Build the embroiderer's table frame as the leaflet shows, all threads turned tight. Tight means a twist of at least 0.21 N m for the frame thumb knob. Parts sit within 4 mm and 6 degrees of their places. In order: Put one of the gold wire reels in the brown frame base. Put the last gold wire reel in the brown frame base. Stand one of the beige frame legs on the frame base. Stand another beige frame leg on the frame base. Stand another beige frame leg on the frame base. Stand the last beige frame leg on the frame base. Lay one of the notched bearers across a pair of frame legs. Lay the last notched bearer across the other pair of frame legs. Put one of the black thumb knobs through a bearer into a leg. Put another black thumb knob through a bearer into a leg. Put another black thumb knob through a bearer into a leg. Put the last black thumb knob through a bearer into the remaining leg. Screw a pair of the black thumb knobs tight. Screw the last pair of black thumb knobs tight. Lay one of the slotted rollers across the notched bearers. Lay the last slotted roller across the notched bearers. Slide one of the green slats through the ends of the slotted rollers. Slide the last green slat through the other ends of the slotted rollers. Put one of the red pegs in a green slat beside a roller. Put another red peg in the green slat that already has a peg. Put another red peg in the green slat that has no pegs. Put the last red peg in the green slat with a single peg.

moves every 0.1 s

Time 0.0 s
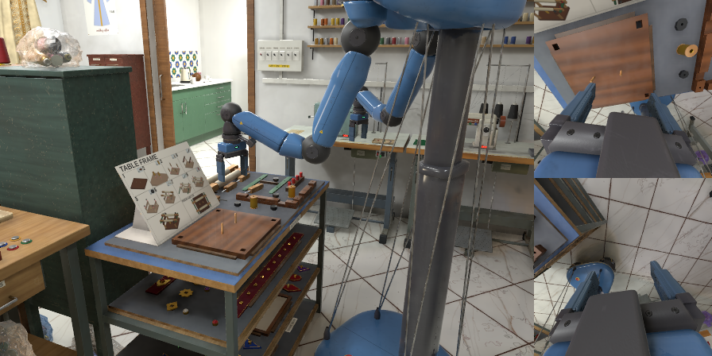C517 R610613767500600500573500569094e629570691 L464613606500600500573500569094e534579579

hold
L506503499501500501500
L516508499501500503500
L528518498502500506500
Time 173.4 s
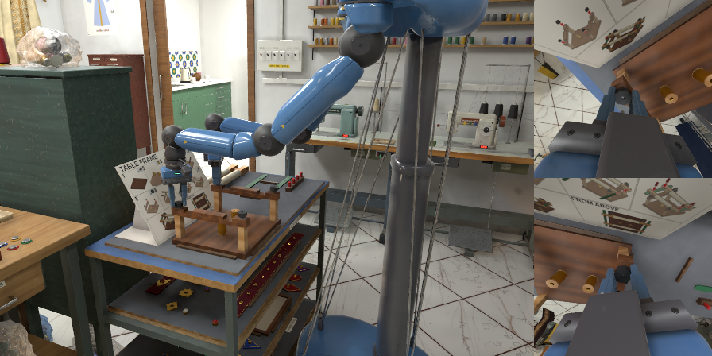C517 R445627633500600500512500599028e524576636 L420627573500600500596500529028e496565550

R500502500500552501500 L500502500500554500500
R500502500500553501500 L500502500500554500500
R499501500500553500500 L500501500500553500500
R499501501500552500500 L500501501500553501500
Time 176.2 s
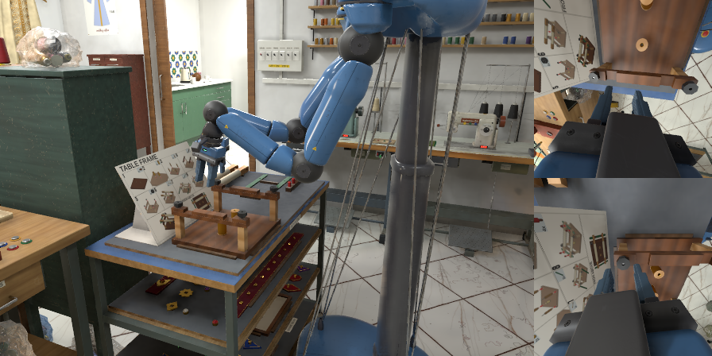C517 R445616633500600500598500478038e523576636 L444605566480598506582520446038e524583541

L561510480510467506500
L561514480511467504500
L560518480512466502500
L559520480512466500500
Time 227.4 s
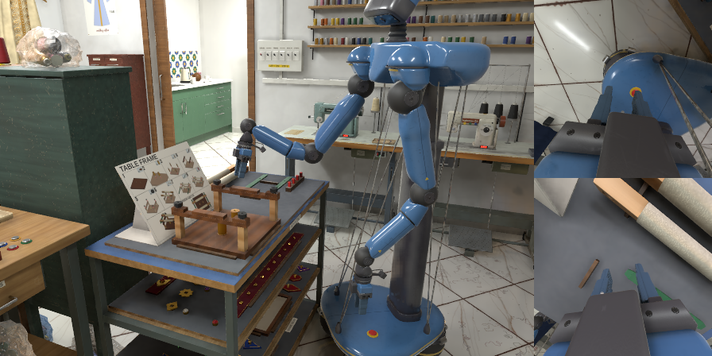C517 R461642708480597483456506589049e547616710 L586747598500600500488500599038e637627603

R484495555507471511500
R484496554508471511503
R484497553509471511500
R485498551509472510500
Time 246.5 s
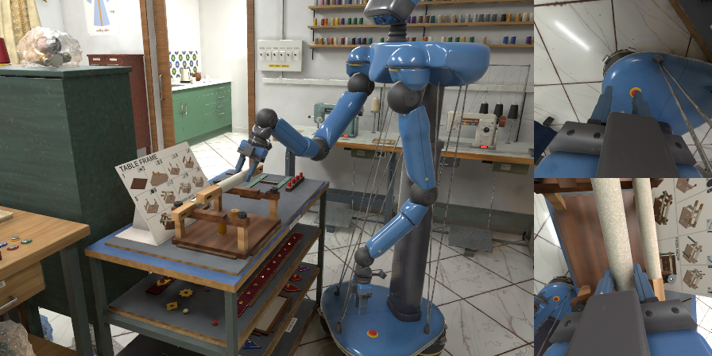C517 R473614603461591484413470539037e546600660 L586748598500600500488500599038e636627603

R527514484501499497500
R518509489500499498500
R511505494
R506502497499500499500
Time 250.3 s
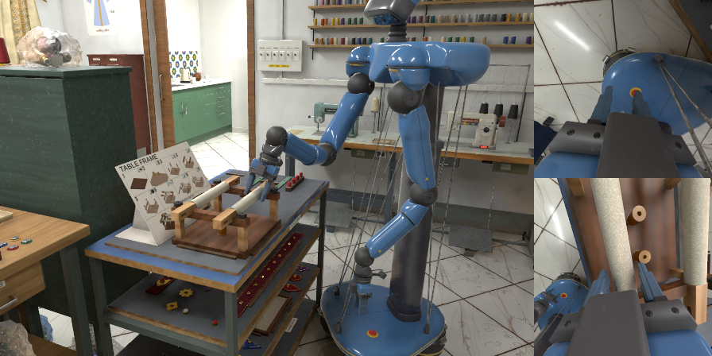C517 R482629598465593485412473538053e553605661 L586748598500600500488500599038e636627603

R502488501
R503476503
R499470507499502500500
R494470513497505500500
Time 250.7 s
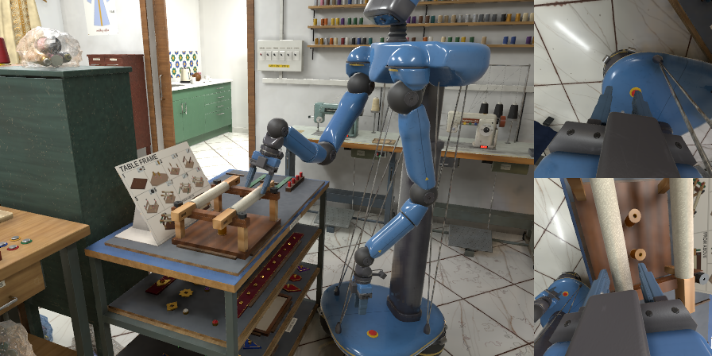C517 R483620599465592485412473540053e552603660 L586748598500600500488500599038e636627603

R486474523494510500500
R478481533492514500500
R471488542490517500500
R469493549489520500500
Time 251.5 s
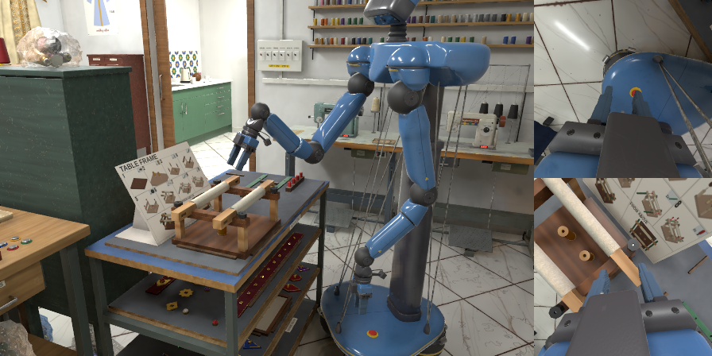C517 R460611637456588482446490584053e543607678 L586747598500600500488500599038e636627603

R479505557494522499500
R481507559495522499500
R484506560496522499500
R487507560496522499500
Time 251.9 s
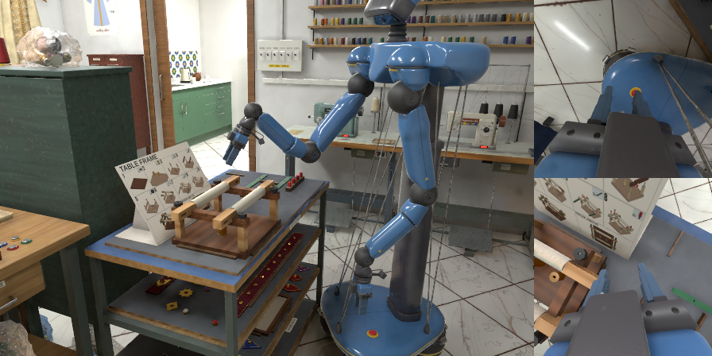C517 R452614664453588490477499597053e541610689 L586747598500600500488500599038e636627603

R490508561497523499500
R493508561498523499500
R496508561499523499500
R499509562499523499500
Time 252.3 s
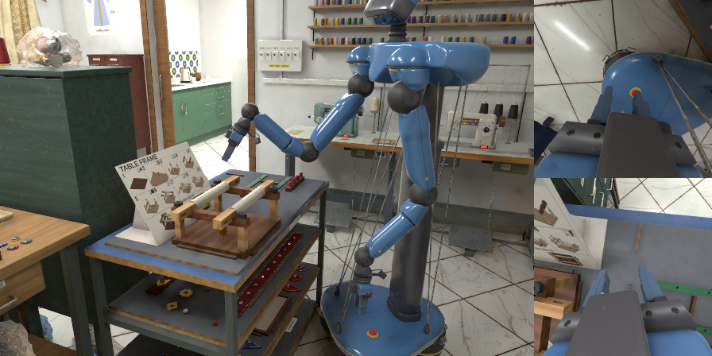C517 R448617691453588504513503599053e541611699 L586748598500600500488500599038e636627603

R501509563499524499500
R504509562500524498500
R507509562501524498500
R509509562502524499500
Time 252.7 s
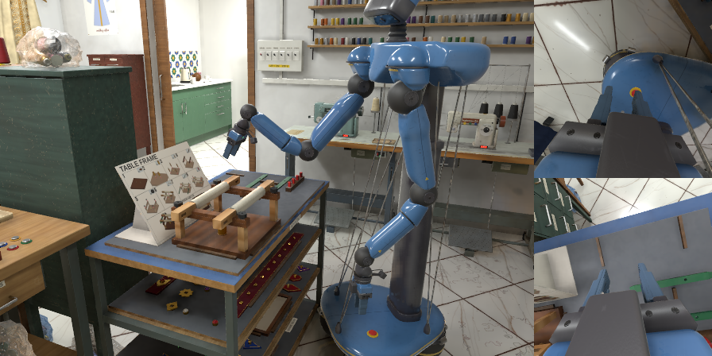C517 R450622719460589519548503588053e541612707 L586747598500600500488500599038e636627603

R513509561502524499500
R517509560502524499500
R519510559503525499500
R522510558504525499500
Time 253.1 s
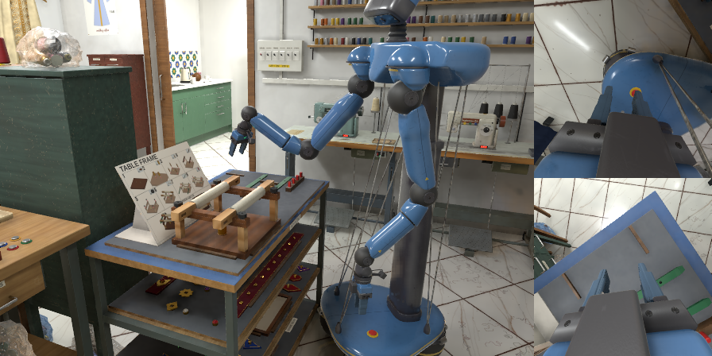C517 R457626746472589535577500563053e543613715 L586747598500600500488500599038e636627603

R525510557504524499500
R527510556505524498500
R529509555505525498500
R532509554506525499500
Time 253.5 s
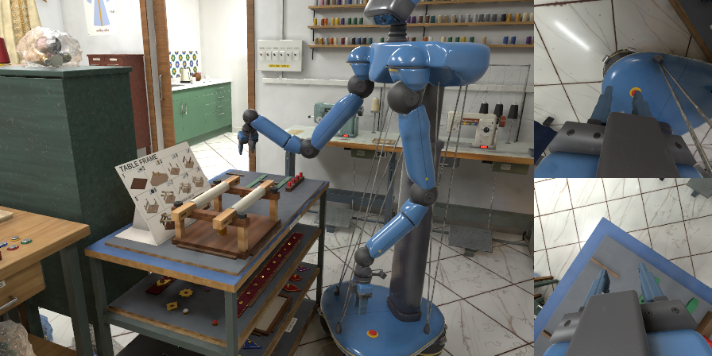C517 R469631772490587549595495530053e545613723 L586747598500600500488500599038e636627603

R535510552507525499500
R537510549507524499500
R540509547507524499500
R542510546507524499500
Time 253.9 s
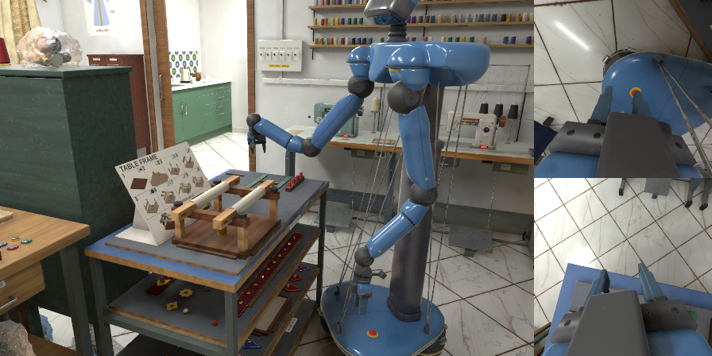C517 R486635794512581557599492491053e548613729 L586747598500600500488500599038e636627603

R544510544507524499500
R546509542508524498500
R547509539508523498500
R548509537508523499500
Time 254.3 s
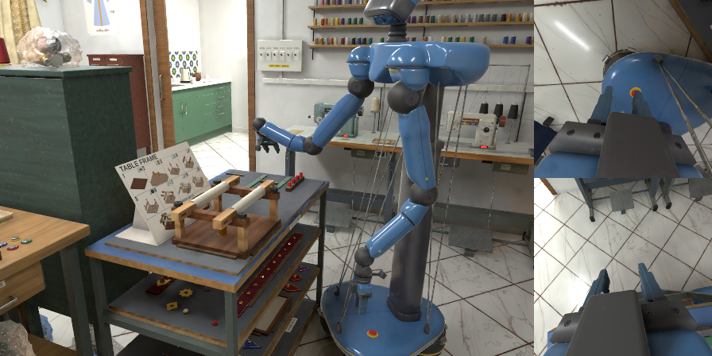C517 R506640814535574557589493455053e551613737 L586747598500600500488500599038e636627603

R550509535508522499500
R551510533507521498500
R547509529506520498500
R540507525506517498500
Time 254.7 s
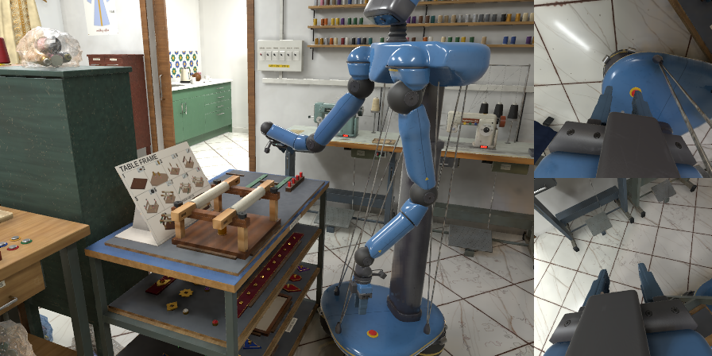C517 R528644828555567550569498428053e555611745 L586747598500600500488500599038e636627603

R528505519504511499500
R516503513502506499500
R506501506
hold
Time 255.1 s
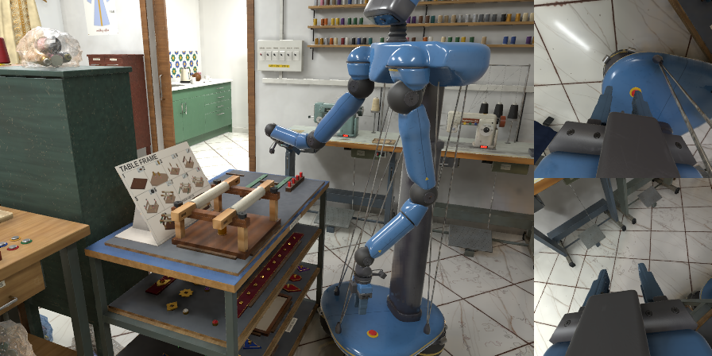C517 R537646835561564546560500420053e556609750 L586747598500600500488500599038e636627603

hold
hold
hold
B501503503
B502511513
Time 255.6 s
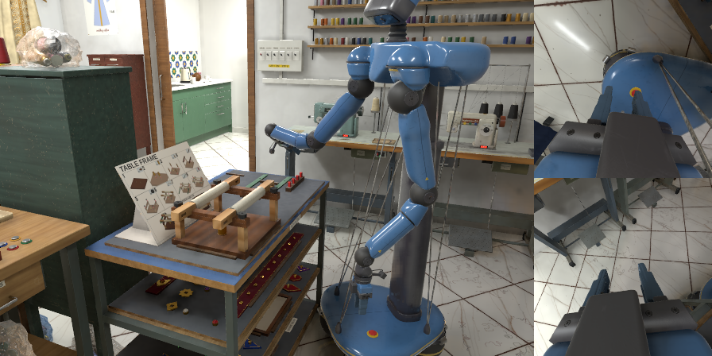C517 R536646834561564546560500420053e555609749 L586747598500600500488500599038e636627602

R500499499 B504521528
B506532542
B507541553
B507547561
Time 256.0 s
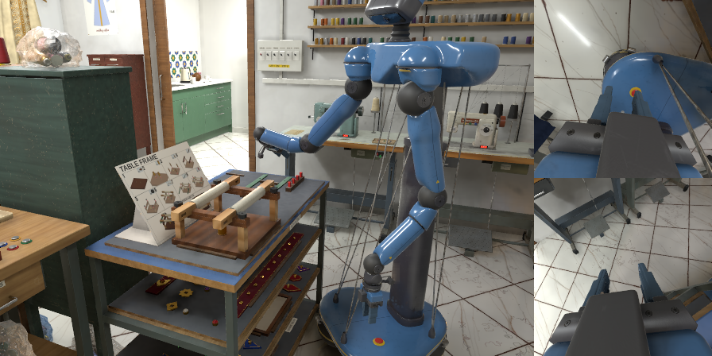C517 R519647815556565552568499427053e544609727 L591747584500600500478500597038e642627591

B507551567
B508553570
B508553570
B507550566
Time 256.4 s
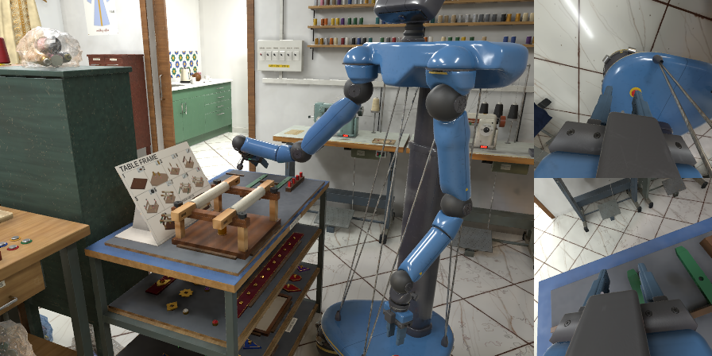C517 R485646758543564564583500445053e531609685 L610747552500600500455500589038e656627573

B506545560
B506538551
B505529539
B503518526
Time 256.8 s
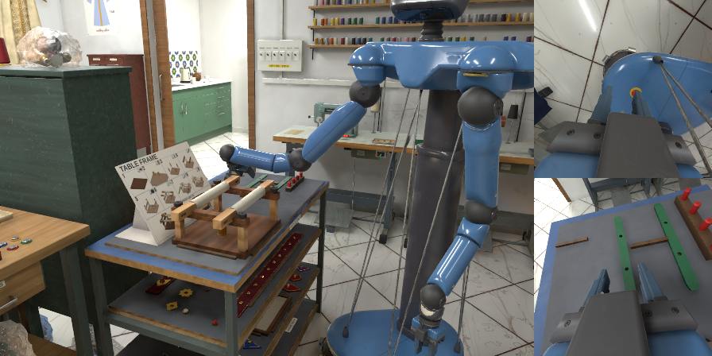C517 R472646720533564570591500458053e528609652 L626748534500600501443499582038e669627562

B501508512
hold
hold
hold
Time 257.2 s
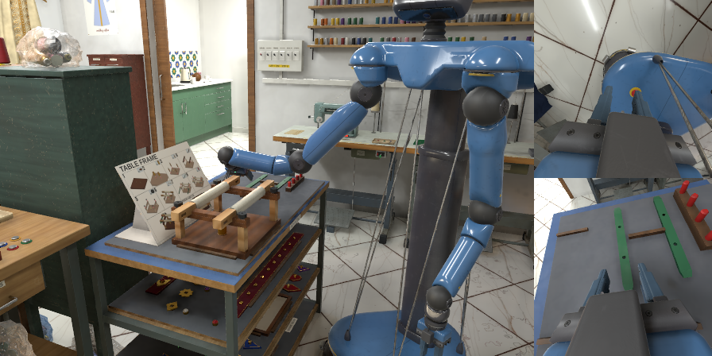C517 R469646712530564570592500461053e528609648 L630747532500600500440500580038e671627561

hold
R501498498
hold
hold
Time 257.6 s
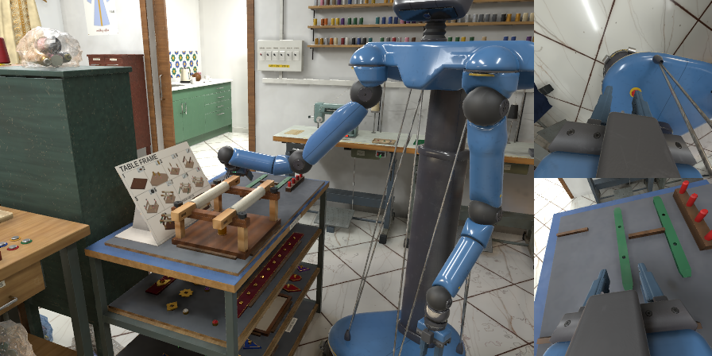C517 R469646712530564570592500461053e528609648 L630748532500600500440500580038e671627561

hold
R500501498500500500493
R501500495
R501499495
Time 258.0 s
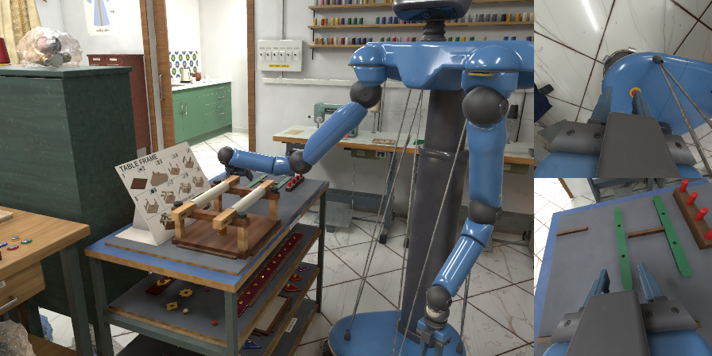C517 R469646711530564570592500461053e528610648 L630747532500600500440500580038e671627561

hold
R500500500
hold
hold
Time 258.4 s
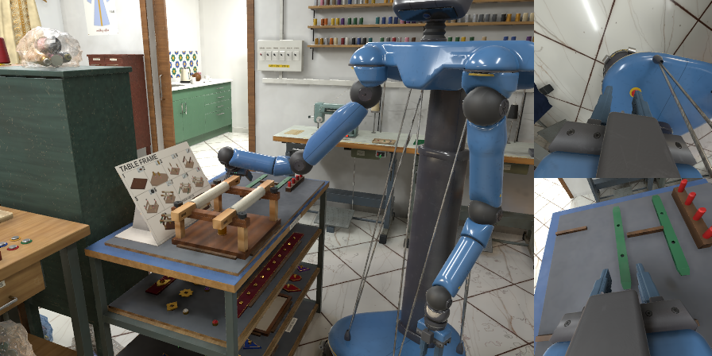C517 R469646711530564570592500461046e529610647 L630747532500600500440500580038e671627561

hold
hold
R501508503
R501516505
R501520505
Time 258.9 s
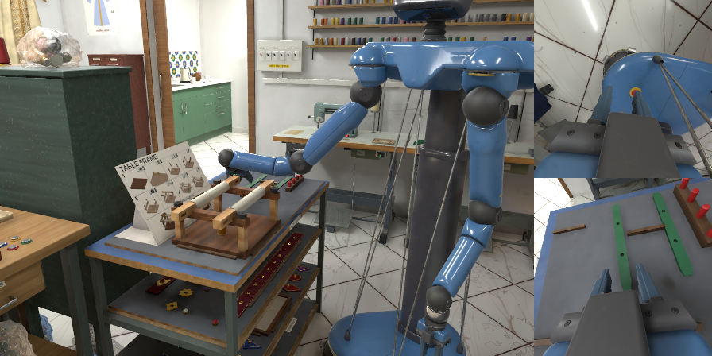C517 R470650712530564570592500461046e528610648 L630748532500600500440500580038e671627561

R501521503
R501518501
R500512500
R500506500
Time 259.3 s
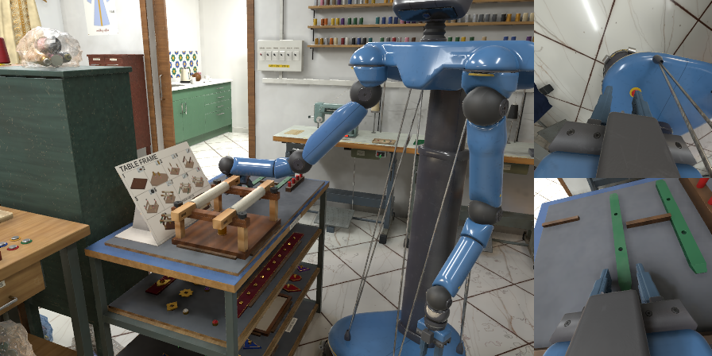C517 R470658713530564570592500461046e528609648 L630747532500600500440500580038e671627561

hold
hold
R500500500499500500460
R500500500499500500460
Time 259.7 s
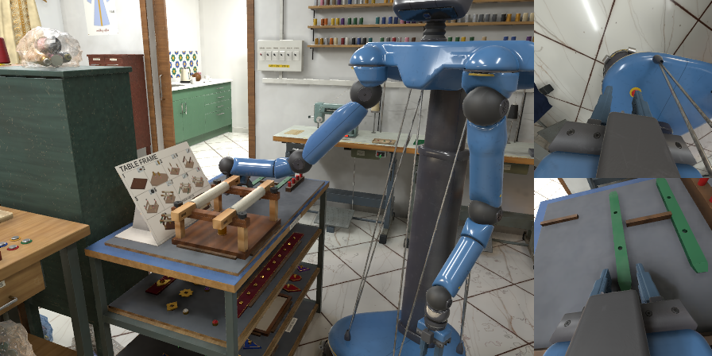C517 R470658713530565570592500461046e528609648 L630748532500600500440500580038e671627561

R500500500500500500460
hold
hold
R500500500500500500469
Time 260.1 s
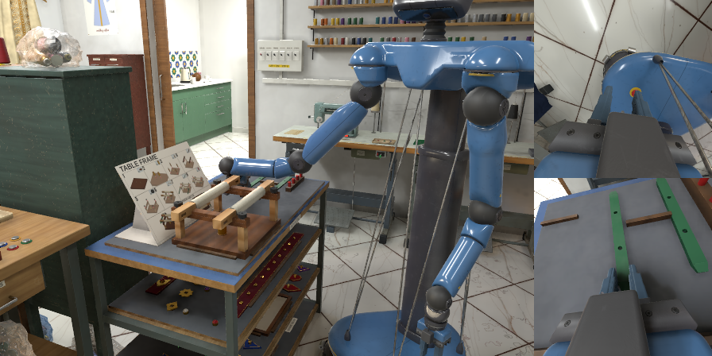C517 R470658713530565570592500461023e528609648 L630747532500600500440500580038e671627561

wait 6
R500501500
hold
hold
R500495500
R500489500
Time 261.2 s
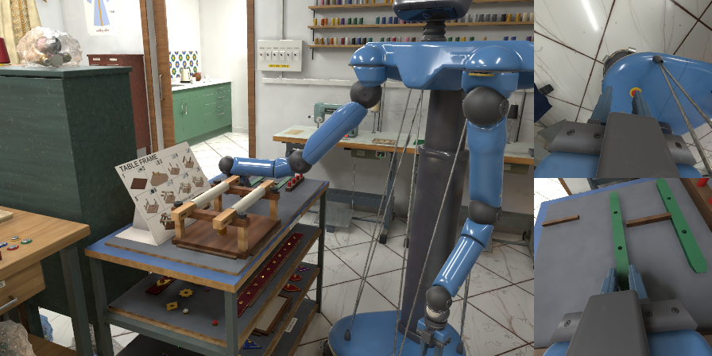C517 R470657713530565570592500461023e528609648 L630748532500600500440500580038e671627561

R500482501
R501478500
R501480500
R500486500
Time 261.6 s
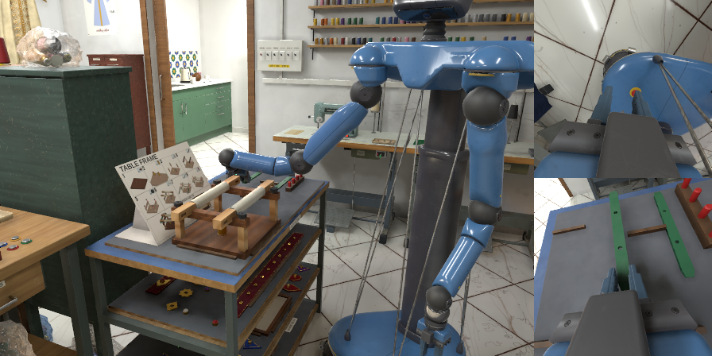C517 R470648713530565570592500461023e529610648 L630747532500600500440500580038e671627561

R500493500
R499498500
hold
hold
R501499500
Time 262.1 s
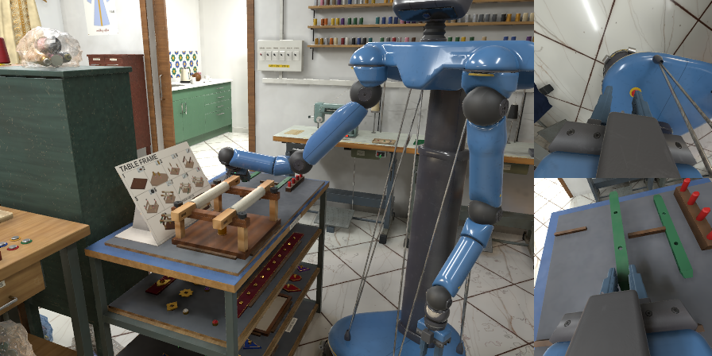C517 R470647713530565570592500461023e529610648 L630747532500600500440500580038e671627561

R501495500e500496500 L500496500e500496500
R500489500e500489500 L500489500e500489500
R500482500e500482500 L500482500e500482500
R500477500e500479500 L500477500e502479501
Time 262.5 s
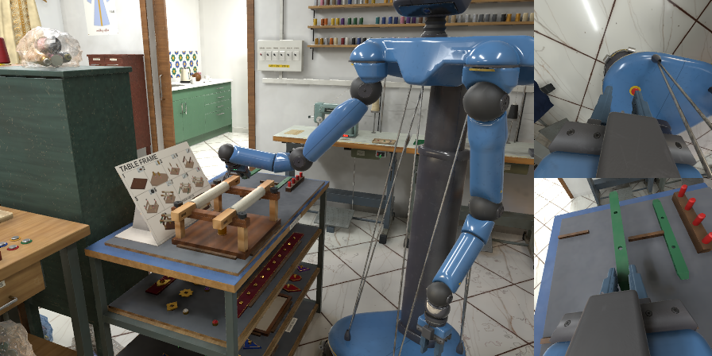C517 R470643713530565570592500461023e529605648 L630743532500600500440500580038e671622561

R500474500e500479500 L501474500e504478503
R500477500e500480500 L501477500e502479502
R501479500e500480500 L500479500e500480500
R500481500e500480500 L499481500e499480499
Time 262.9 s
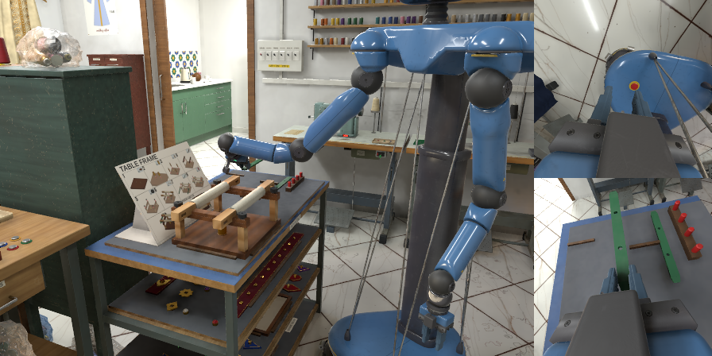C517 R470632713530565570592500461023e529596648 L630732532500600500440500580038e672613562

R500481500e500480500 L500481500e499480499
R500480500e500480500 L500480500e500480500
R501479500e500480500 L500480500e500480500
R501482500e500480500 L500482500e498481499
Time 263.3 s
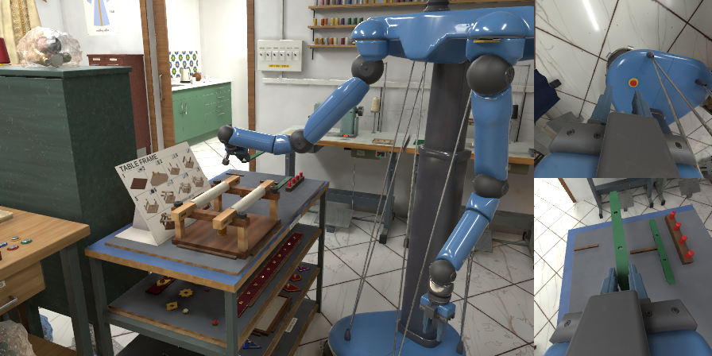C517 R470623713530565570592500461023e529587648 L630723532500600500440500580038e672604562

R500488500e500481500 L500488500e495483496
R500495500 L500495500
L500499500
hold
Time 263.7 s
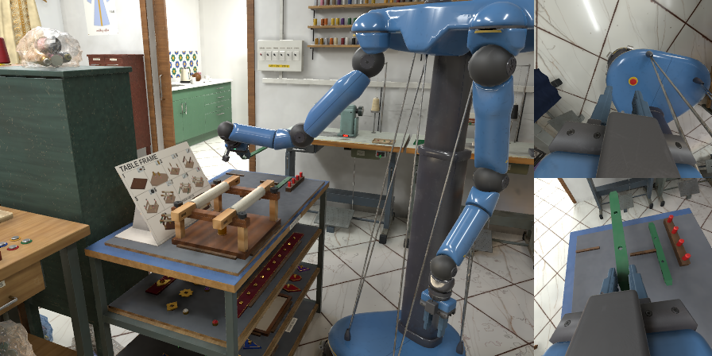C517 R470620713530565570592500461023e529582648 L630720532500600500440500580038e671599561

hold
hold
R500488491
R499478481500498501500
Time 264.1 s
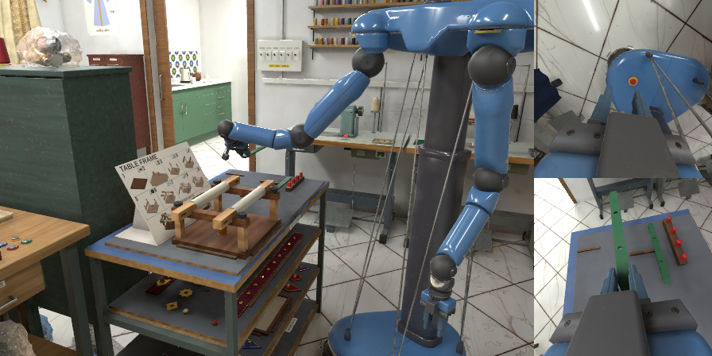C517 R470617710529565570592500461023e529583648 L630720532500600500440500580038e671599561

R495472467500496502500
R490470455499493504500
R484473445498490505500
R480479439498488506500
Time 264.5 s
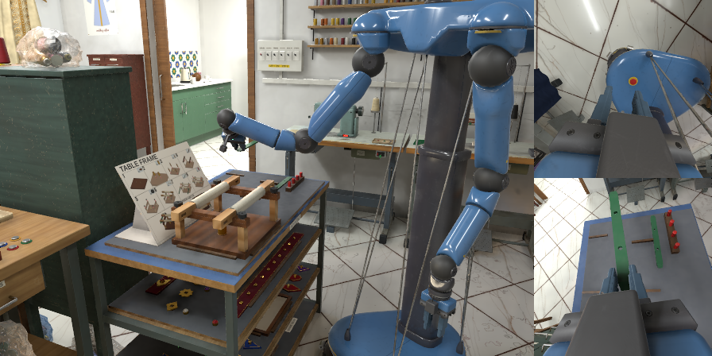C517 R465606692518568572596505471023e531586639 L630720532500600500440500580038e671599561

R479485436497486507500
R480488434496485507500
R482491433495485506500
R485494432495484506500
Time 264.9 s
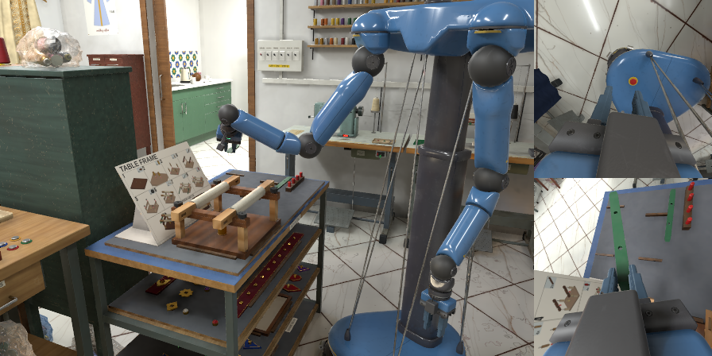C517 R456600659492573568599515496023e534588628 L630720532500600500440500580038e671599561

R488495431496484507500
R491496430495484506500
R496497430495484505500
R500498430496484505500
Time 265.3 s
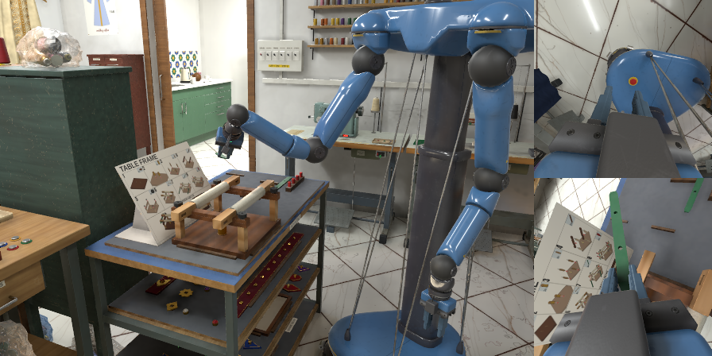C517 R453599628469575558595524519023e538590617 L630720532500600500440500580038e671599561

R503498430496485504500
R507498431496485503500
R511499431497484503500
R515500432498485503500
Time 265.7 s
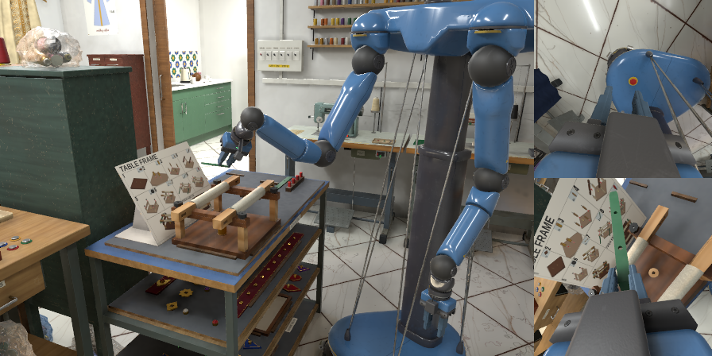C517 R457598596453576545587531539023e544591608 L630720532500600500440500580038e671599561

R520501434498486502500
R524501435499485502500
R527501436500485501500
R530502438501486501500
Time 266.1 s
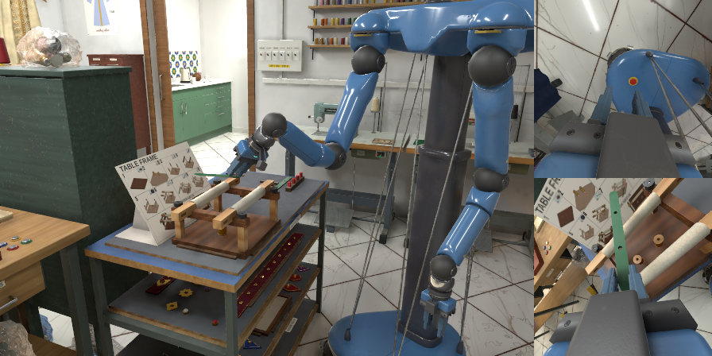C517 R468599567442575533575533557023e551591600 L630720532500600500440500580038e671599561

R534503441502487500500
R538503443503487500500
R542504446504488500500
R545505449505488499500
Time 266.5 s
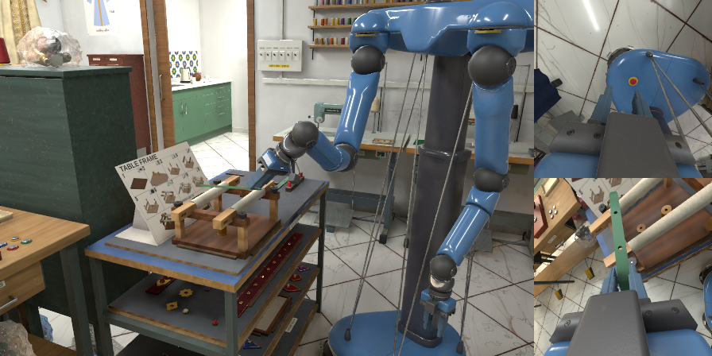C517 R486600542436573525562529573023e559590591 L630720532500600500440500580038e671599561

R547506452507488499500
R549508455509489500500
R551511459510490500500
R550514463511491499500
